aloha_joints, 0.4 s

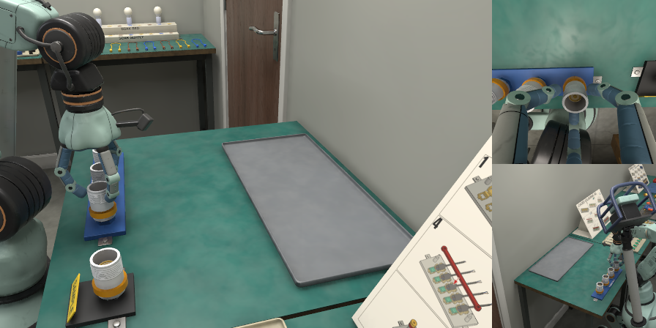R joints 20 -47 141 5 73 100, 151 -34 79, 0 0 -100, -52 -86 0, 46, tips 0 -31 146, 28 16 146, -27 16 146. Torso joints 23. Base. Camera 237 -691 444, 23 86 -46, 97 -26 0
[0.346, -0.813, 2.455, 0.089, 1.272, 1.750, 0.33, 0.000, -0.031, 0.146, 0.028, 0.016, 0.146, -0.027, 0.016, 0.146, 0.023, 0.000, 0.000, 0.000]

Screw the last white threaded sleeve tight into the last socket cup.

[0.363, -0.818, 2.458, 0.099, 1.275, 0.861, 0.33, 0.000, -0.032, 0.146, 0.028, 0.015, 0.146, -0.027, 0.016, 0.146, 0.023, 0.000, 0.000, 0.000]
